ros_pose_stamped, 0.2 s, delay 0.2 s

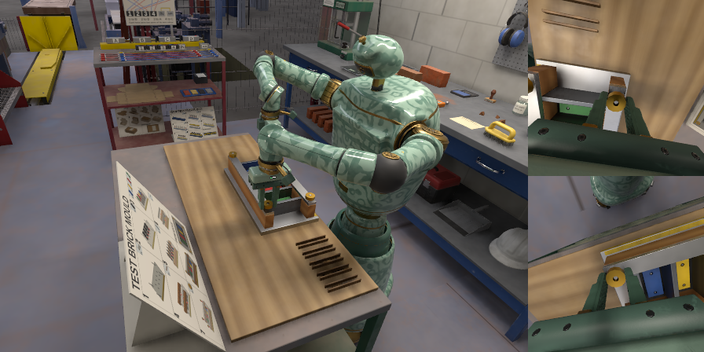R 413 -170 968, 0 0 -100, 10 100 0, 29. L 555 153 967, 0 0 -100, 100 -7 0, 29. Base. Camera 898 853 1564, -35 -76 -54, -92 39 5
right_pose: {position: {x: 0.4126, y: -0.1697, z: 0.9681}, orientation: {x: -0.048, y: -0.999, z: -0.001, w: 0.001}}
right_gripper: {position: 0.0287}
left_pose: {position: {x: 0.5554, y: 0.1533, z: 0.9673}, orientation: {x: -0.730, y: -0.684, z: -0.002, w: 0.002}}
left_gripper: {position: 0.0287}
base: {forward: 0.0000, left: 0.0000, turn_left: 0.000}

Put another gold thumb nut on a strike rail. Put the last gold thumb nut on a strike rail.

right_pose: {position: {x: 0.4121, y: -0.1692, z: 0.9675}, orientation: {x: -0.461, y: -0.888, z: -0.002, w: 0.001}}
right_gripper: {position: 0.0201}
left_pose: {position: {x: 0.5558, y: 0.1532, z: 0.9656}, orientation: {x: -0.939, y: -0.344, z: 0.000, w: 0.002}}
left_gripper: {position: 0.0202}
base: {forward: -0.0001, left: 0.0000, turn_left: 0.000}
